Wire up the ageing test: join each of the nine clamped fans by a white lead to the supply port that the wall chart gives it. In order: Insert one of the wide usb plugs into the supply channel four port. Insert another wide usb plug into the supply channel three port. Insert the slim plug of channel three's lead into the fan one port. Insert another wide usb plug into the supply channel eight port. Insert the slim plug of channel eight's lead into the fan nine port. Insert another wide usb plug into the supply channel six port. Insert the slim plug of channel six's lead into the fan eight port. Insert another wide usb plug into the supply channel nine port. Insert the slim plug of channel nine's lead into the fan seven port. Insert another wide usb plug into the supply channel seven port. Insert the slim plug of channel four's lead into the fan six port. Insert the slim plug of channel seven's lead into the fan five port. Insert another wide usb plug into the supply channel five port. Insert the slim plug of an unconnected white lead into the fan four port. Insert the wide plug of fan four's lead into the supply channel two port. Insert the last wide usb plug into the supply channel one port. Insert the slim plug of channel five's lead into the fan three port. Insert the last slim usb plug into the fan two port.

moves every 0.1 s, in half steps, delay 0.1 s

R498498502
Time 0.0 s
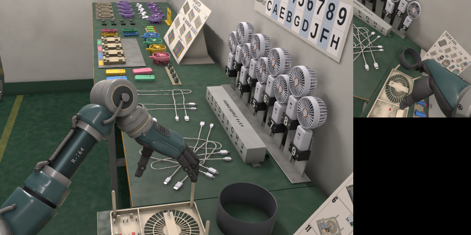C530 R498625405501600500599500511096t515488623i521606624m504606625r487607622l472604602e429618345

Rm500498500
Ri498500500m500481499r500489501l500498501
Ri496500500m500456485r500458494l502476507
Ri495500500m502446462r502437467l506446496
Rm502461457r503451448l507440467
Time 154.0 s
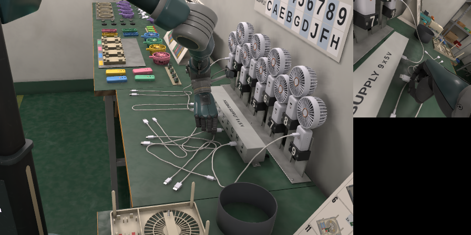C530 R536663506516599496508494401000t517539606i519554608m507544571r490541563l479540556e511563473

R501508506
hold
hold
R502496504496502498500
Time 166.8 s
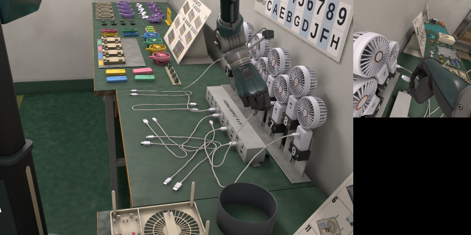C530 R566619470538592507514502401000t518538606i520551608m506545562r490543556l478541551e519508452

R498506500499500506500
R496498498
hold
R496498498500500500500
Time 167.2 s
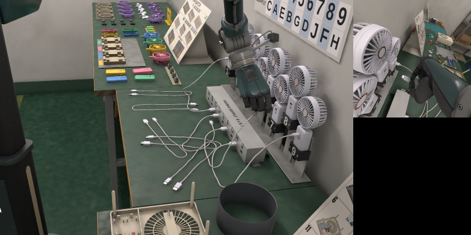C530 R566621470533594506514502401000t518538606i520551608m506545562r490543556l478541551e519510452

hold
R506500501502500502500t501510495i501491494
R520500504503502506500t501508496i501492495
R533502509505504508500t501507496i501493495
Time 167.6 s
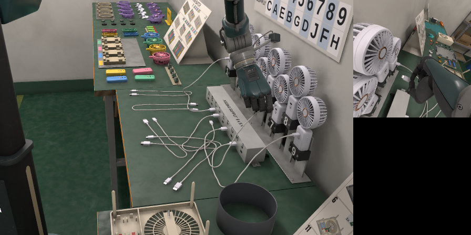C530 R567621470532594507514502401000t518538607i520551608m506545562r490543556l478541551e519510452

R541502510507504511500i500494496
R535502509507502509500t501506497
R524498506i500495497
R510498503t501505497m500500501r500500501l500500501
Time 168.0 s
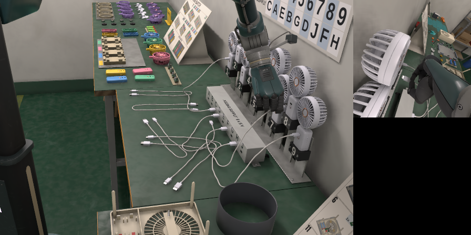C530 R575622472525596511512508401000t517538607i519551608m506545562r490543556l478541551e520513452

R504498500t501505498
R504498500m500500502
R504498500
R502498500
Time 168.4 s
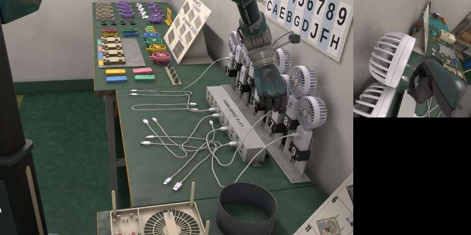C530 R577621473525596511512508401000t517538607i519551608m506545564r490543557l478541552e520515452

R502498500r500499501
R502498500l501500501
R500498500
R500496500m500499501
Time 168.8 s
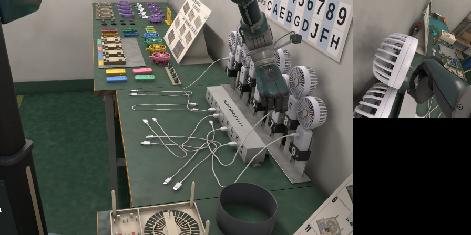C530 R578621473526596511512508401000t517538607i519552608m506545564r490542558l478541552e520516452

R502492502
R504490502
R504490502t501505497r500500501l500499501
R504490502
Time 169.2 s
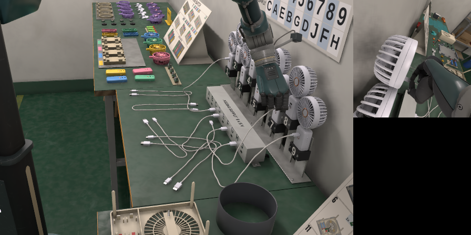C530 R578620473525596511512508401000t516538607i519552608m506544565r490542558l479541553e520515452

R506488502t502506497i501494496
R506488501t502507496i501493495r500500499l500500499
R506488501t502508496i502492495
R506492499501500494500m500501499l500501499
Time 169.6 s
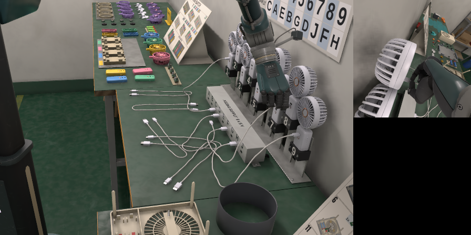C530 R578619473525596511512508401000t516538607i519552608m506544565r490542558l478541553e520514452

R504496500503502486500t502509495i502491494r500501499
R504498500506502480500
R506498502506502478500
R506498501504502482500
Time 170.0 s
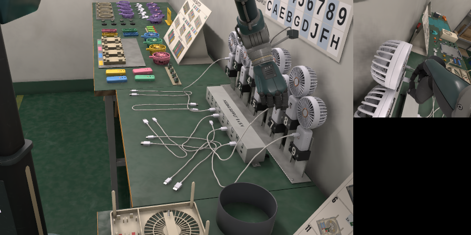C530 R578619473534593513512509401000t516538607i519552608m506545564r490543557l478541552e519513452

R506496501503502490500m500500499r500500499l501500499
hold
hold
hold
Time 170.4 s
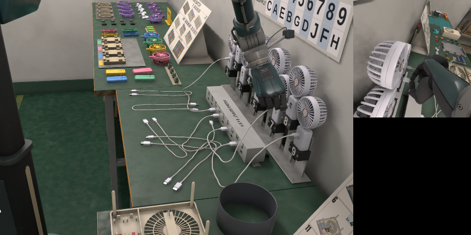C530 R578619473539591514511510401000t516538607i519552608m506545563r490543556l479541551e519512452

hold
R508494503t503511494i503489493
R510492503t503515491i503485490m500500501r499500501l500500501
R512492503t503516490m500500502
